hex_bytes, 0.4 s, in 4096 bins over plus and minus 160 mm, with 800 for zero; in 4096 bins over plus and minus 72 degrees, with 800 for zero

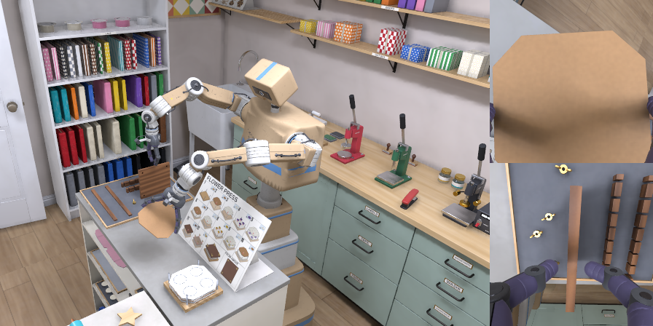R -385 975 1779, 0 100 0, -60 0 80, 26, tips 0 -21 146, 0 21 146. L -280 990 1346, -52 86 -1, -81 -48 34, 126, tips 0 81 142, 0 -83 142. Base. Camera 2031, 3 48 88, 100 -5 0

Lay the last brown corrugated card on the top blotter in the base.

7FF7FB7FE800800800CB9800800800800800800A6A48681B8A9831946000800800800800800800800800800
